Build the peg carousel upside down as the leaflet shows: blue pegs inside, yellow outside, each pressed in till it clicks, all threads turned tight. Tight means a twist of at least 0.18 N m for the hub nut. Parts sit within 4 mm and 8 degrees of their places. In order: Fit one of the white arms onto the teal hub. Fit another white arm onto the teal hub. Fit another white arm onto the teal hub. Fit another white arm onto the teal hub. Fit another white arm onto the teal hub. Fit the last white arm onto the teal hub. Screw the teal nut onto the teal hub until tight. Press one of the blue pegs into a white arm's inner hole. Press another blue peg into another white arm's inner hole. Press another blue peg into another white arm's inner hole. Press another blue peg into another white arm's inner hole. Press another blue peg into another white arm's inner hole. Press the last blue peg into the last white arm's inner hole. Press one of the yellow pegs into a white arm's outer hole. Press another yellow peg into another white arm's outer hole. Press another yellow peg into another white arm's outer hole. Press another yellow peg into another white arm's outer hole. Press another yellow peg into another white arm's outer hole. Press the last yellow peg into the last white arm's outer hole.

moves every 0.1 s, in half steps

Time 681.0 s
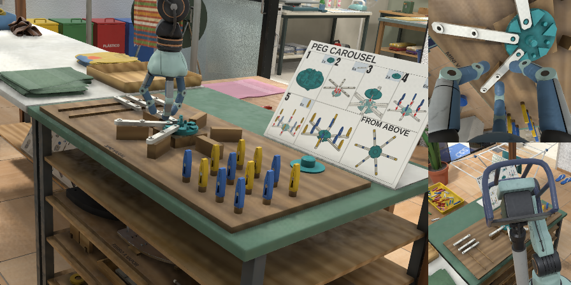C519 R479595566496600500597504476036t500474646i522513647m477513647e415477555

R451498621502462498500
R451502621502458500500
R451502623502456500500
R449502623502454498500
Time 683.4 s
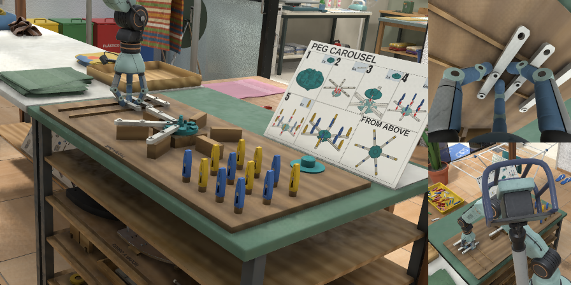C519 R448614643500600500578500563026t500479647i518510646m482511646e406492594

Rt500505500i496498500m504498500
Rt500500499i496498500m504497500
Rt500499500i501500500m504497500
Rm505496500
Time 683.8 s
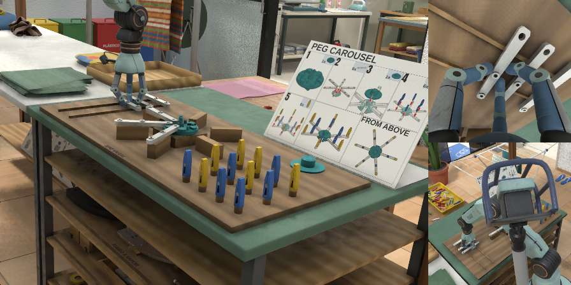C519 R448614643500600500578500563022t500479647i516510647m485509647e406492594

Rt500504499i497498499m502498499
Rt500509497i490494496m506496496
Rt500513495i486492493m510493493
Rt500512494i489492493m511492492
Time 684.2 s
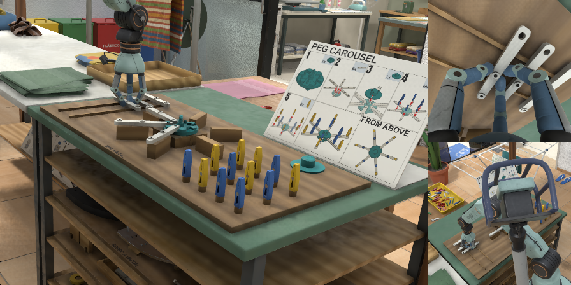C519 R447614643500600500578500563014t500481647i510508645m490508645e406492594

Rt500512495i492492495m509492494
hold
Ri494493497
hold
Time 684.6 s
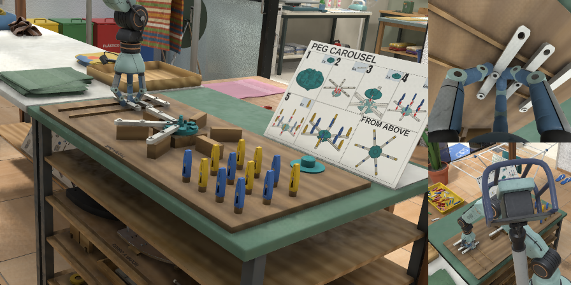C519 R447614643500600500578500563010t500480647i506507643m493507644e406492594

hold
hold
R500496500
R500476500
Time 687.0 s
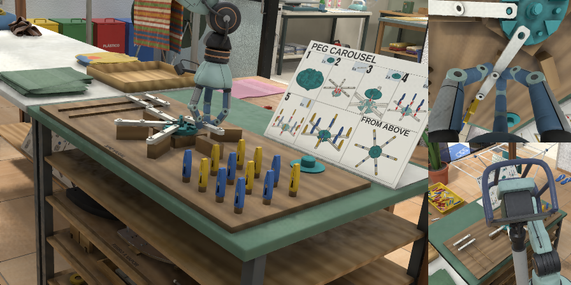C519 R506602559492599494577510563010t500480647i506507643m493507644e434498554

hold
hold
hold
R500506500502500500500
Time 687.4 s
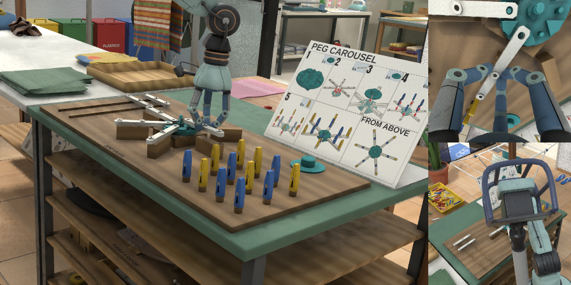C519 R506602560492600494577510563010t500480647i506507643m493507644e434499554

R500510498506502500500
R500510498
R500508498
R500508500
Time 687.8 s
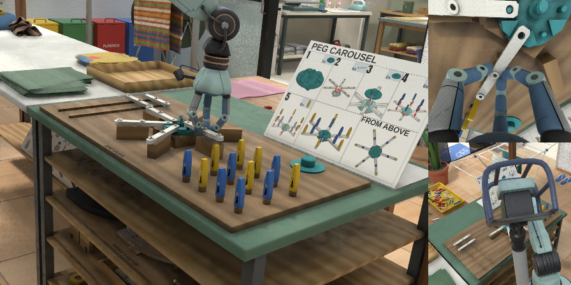C519 R506604559492600496578509562010t500480647i506507643m493507644e435499553

R500508500
R500508500
R500508500
R500508500
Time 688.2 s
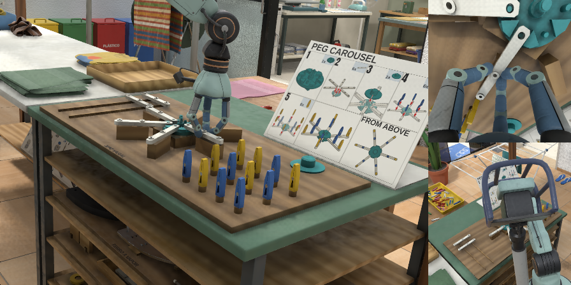C519 R506606559492600496578508562010t500480647i506507643m493507644e435500553

R500506500
R500504500
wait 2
Rt500511495i496494497m505494497
Rt500504497i504499500m497499500
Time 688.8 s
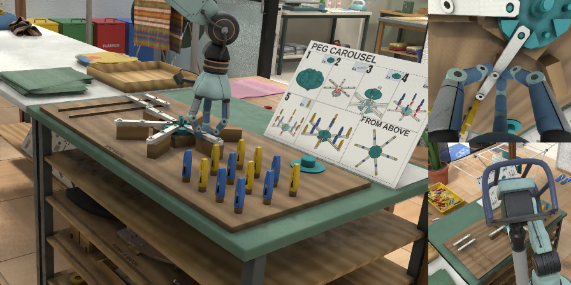C519 R506607559492600496578508562010t500480647i506507644m493507644e435501553

Rt500497499i513504502m488504502
Rt500494500i515505503m485505503
Rt500494500i515505503m484506503
Ri512505503m486506503
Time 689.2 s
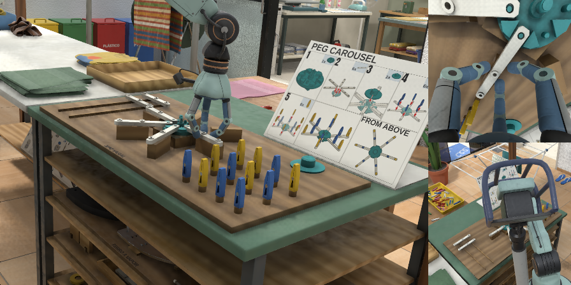C519 R506607559492600496578508562031t500474647i521512646m482510644e435501553

Rt500499500i504502501m488506503
R500504500i500501500m489505503
Rt500501500i498499500m496503502
Rm503499500
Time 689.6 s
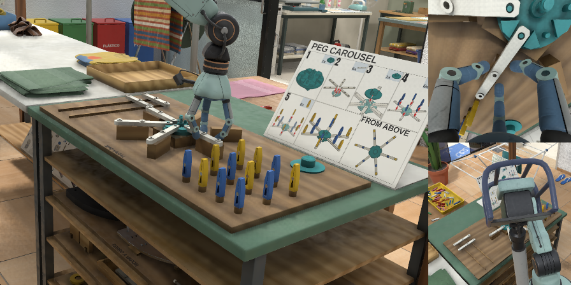C519 R506607559492600496578509562040t500474647i523513647m472515647e435501553

R500486500m505498499
R498466502m504498499
R487450520
R473444549
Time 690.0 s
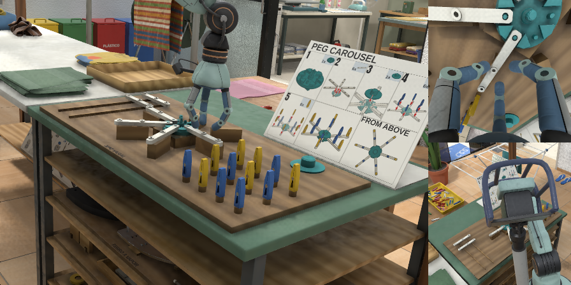C519 R504599562492600497578508562036t500474647i522513647m477513647e433497554

R456456579
R445478599502500498500m501500500
R439496608
R439502608502498498500
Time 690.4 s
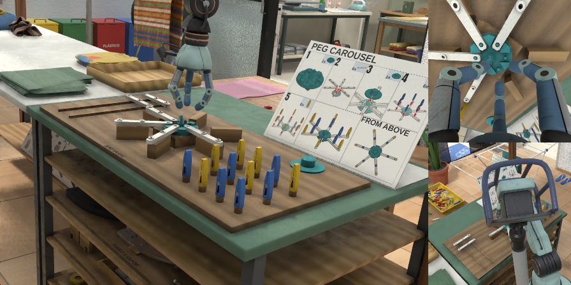C519 R492595584494600497578507562036t500474647i522513647m477513646e425489562

R439502608502498498500
R439500608502500498500
R439502608502500498500
R439502608504500498500
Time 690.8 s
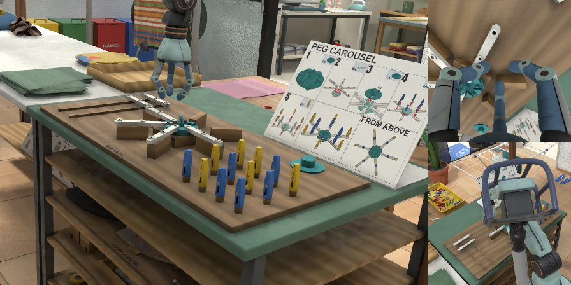C519 R479595608496600497578505563036t500474647i522513647m478513646e417486573

R439500608504500498500
R437500610502500496500
R439502610502500496500
R439504610
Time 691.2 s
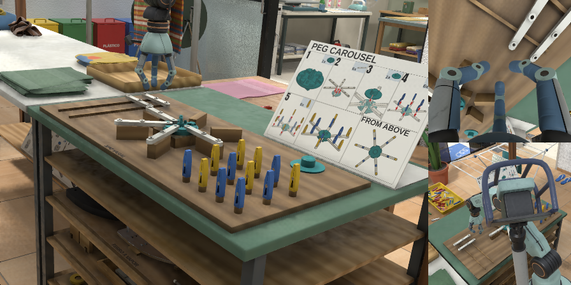C519 R466596632499600499578502563036t500474647i522513647m478513646e411487583

R443514601
R450532589504498498500
R462544567
R477548539
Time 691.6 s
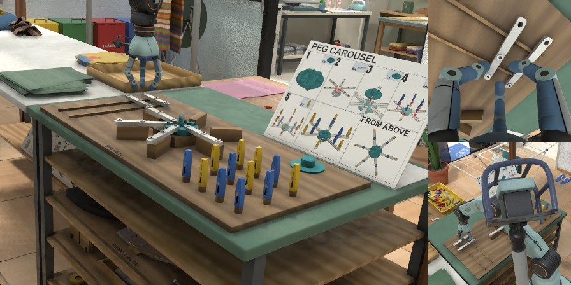C519 R456603649500600500577500563036t500474647i522513647m478513646e407492593

R490536518
R498516506
hold
hold
hold
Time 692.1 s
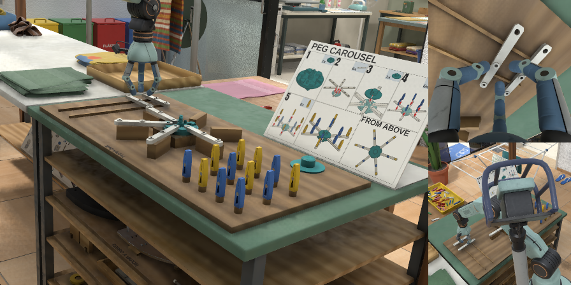C519 R456606650500600500577500563036t500474647i522513647m478513646e408495595

hold
R500516500
R500532500500502500500i498499499
R500538502t500504499i494497498m505497498
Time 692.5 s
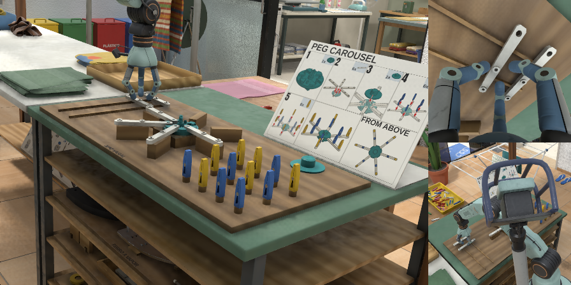C519 R456611650500600500578500563035t500474646i522512646m478513646e409497596

R500532502t500505500i495498500m504498500
R500518500i497498500m503498500
Rt500504501i497498501m502498501
Rt500504500i496498500m503498500
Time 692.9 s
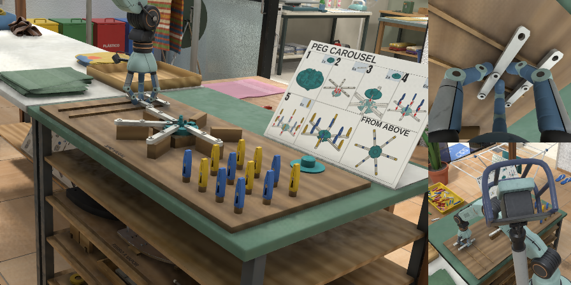C519 R456614650500600500578500563025t500480647i517510647m482510646e410499597

Rt500505500i496498500m504498500
Rt500500499i501500500m504498500
Ri501500500m504497500
Rm504497500
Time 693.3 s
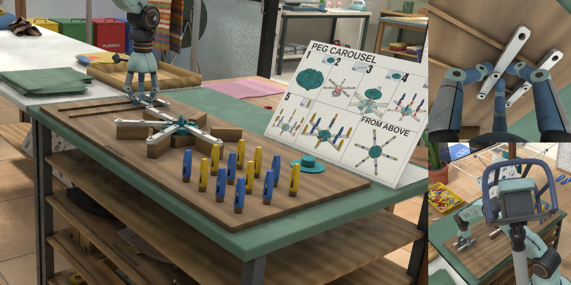C519 R456614650500600500578500563022t500479647i516510647m485509647e410499597

Rm505496500
Rt500504499i496497498m503497498
Rt500508497i490494495m507495495
Rt500512495i486491493m511493492
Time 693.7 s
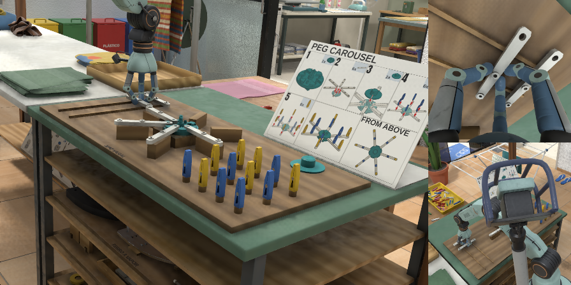C519 R456614650500600500578500563015t500480646i511508645m490508645e410499597

Rt500512495i490493495m509492494
Ri493493495m508492494
Ri495494496m506493496
hold
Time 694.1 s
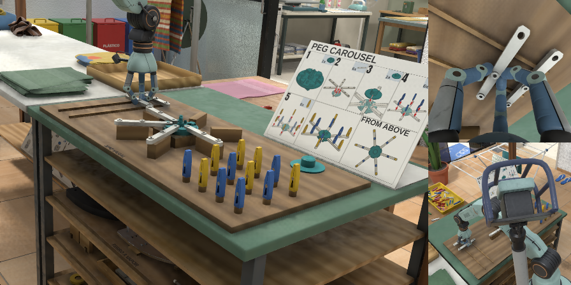C519 R456614650500600500578500563010t500480646i507507643m493507643e410499597

hold
hold
R500496500
R500478500
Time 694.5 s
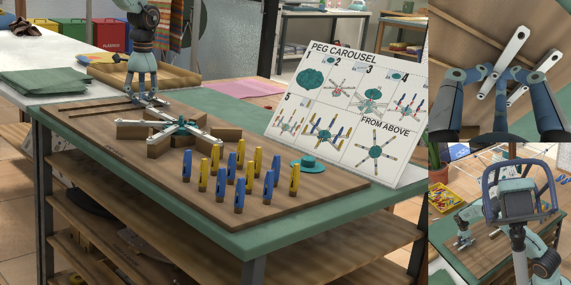C519 R456613650500600500578500563010t500480646i507507643m493507643e409499597

R500454498500498500500
R506428492498494500500
R515414480498488500500
R539430453498476500500
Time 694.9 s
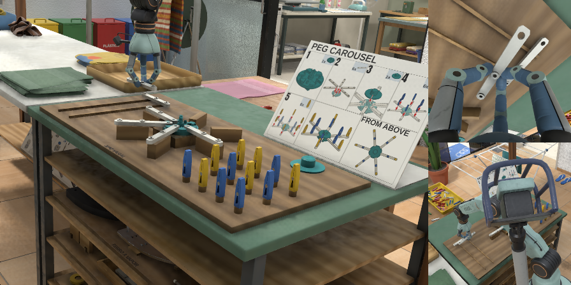C519 R458597647500600500573500568010t500480646i507507643m493507643e407492593

R562458426496468500500
R574482412494462500500
R578492410494458500500
R578494410494456500500
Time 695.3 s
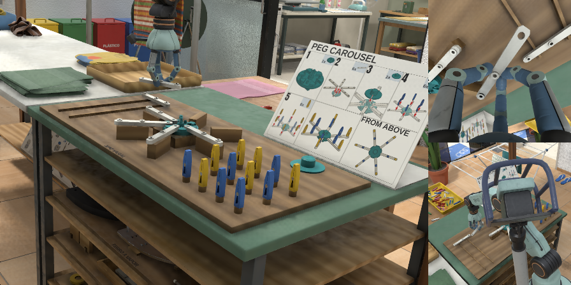C519 R474593628500600497550503587010t500480646i507507643m493507643e412489584

R580494408494454500500
R581494406494452500500
R579494406492452502500
R578494408492454502500
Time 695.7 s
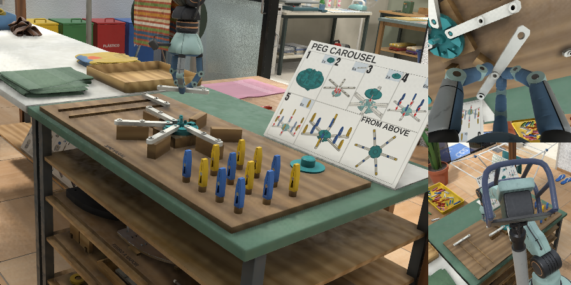C519 R492592608501600493516507598010t500480646i507507643m493507643e420491576

R578494408494458502500
R578496408494462502500i496494497
R576500412494466500500
R564522426496474500500
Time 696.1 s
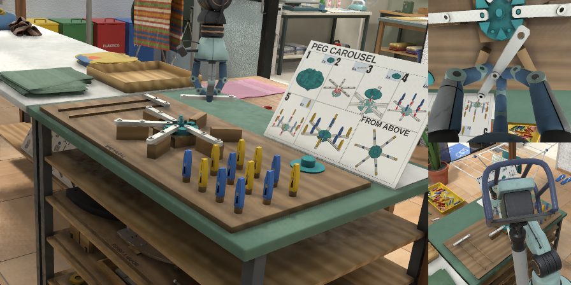C519 R508592588501600490489510599010t500480646i507507643m494507643e429498568

R547546445498484500500
R527552469
R508544490
R500524500
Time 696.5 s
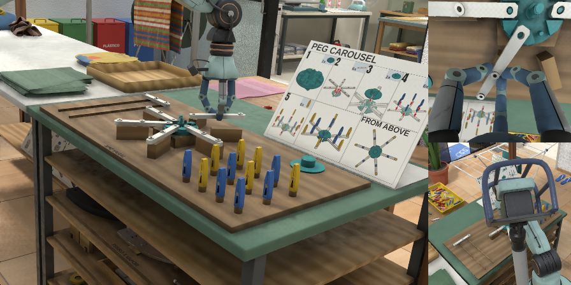C519 R513602582501599490484510598010t500480646i507507643m494507643e435505565

hold
R500500500
hold
R500502500
R502506500502502502500
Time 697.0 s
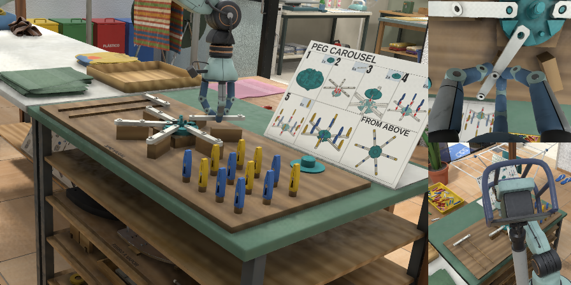C519 R513602582502599490484510598010t500480646i507507643m494507643e435505566

R502510498504506502500
R502510498504504502500
R500508498
R500508500
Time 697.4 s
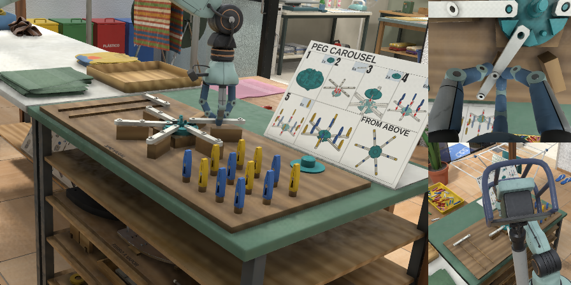C519 R513604582500600492486508599010t500480646i507507643m494507643e436507565

R500508502
R500510502
R500510500
R500508500
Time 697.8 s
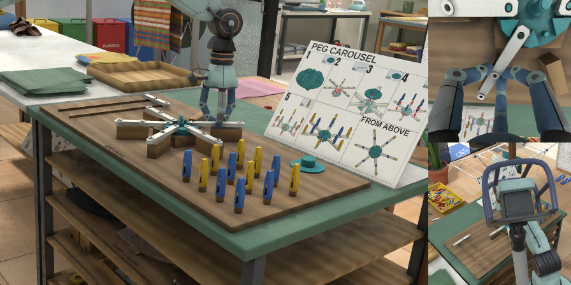C519 R513607582500600492486508599010t500480646i507507643m494507643e436508565

R500506500
hold
hold
Rt500509496i497495498m504494497
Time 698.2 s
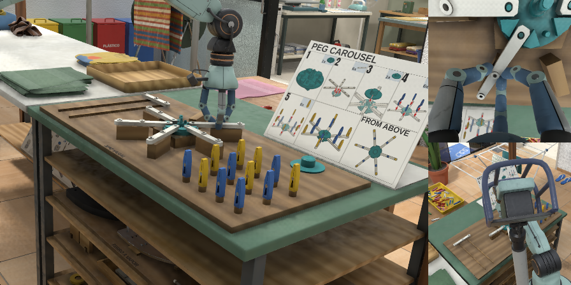C519 R513607582500600492486508599010t500480646i507507643m494507643e436508565

Rt500503499i499498499m501498499
Rt500499500i501501500m499501500
Rt500497500i503502500m497502500
Rt500496499i505503500m495503500
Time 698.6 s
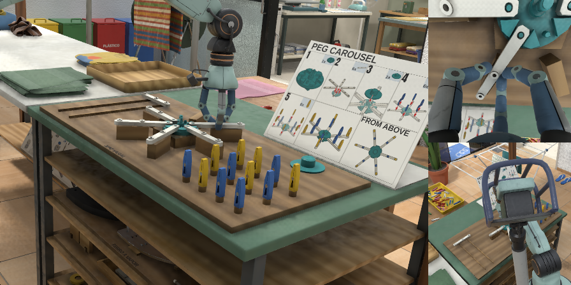C519 R513607582500600492486508599015t500477647i509508643m492508643e436508565

Rt500494499i512505502m487505502
Rt500496500i513505503m484506503
Rt500500501i513504503m483506503
Ri507502502m486505503
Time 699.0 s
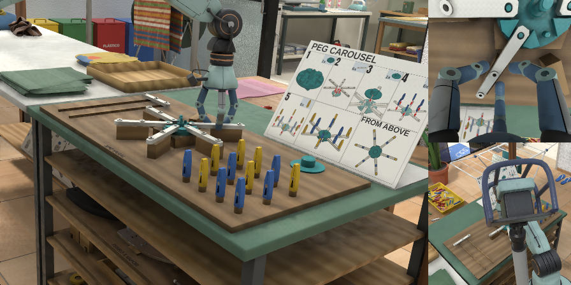C519 R513607582500600492486508599037t500473647i522513646m476514646e436508565

Rt500501500i502500501m496501502
R500496500m503499501
R498476500m505498500
R494456508500502500500
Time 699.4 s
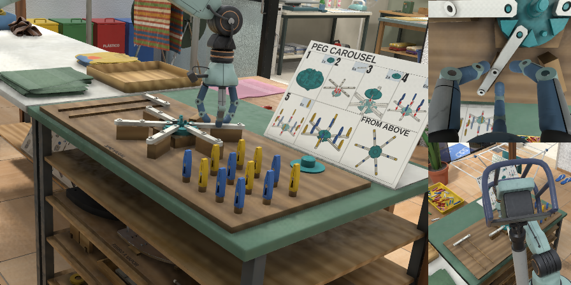C519 R513604582500600492487508599037t500474647i523513647m476514647e436507565

R479446533500510500500
R462448563502518500500
R448466587502528498500
R439490602504536498500
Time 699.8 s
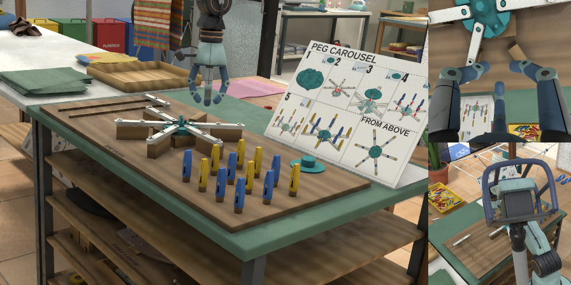C519 R504595597500600493503507600036t500474647i523513647m477513647e430500570

R437502606504540498500
R435502606504542498500
R435500608504546498500
R435502608506546500500
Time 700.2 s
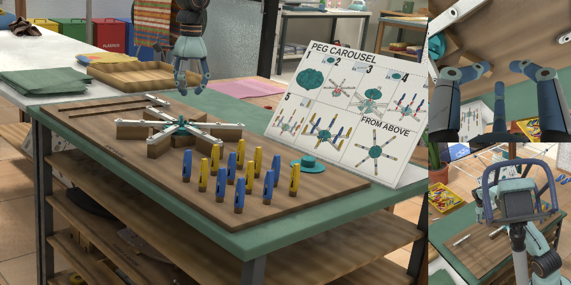C519 R490595621500600495535504593036t500474647i523513647m477513647e423497580

R437502606506546500500
R437502608506546500500
R435504608504544500500
R437506604504540500500
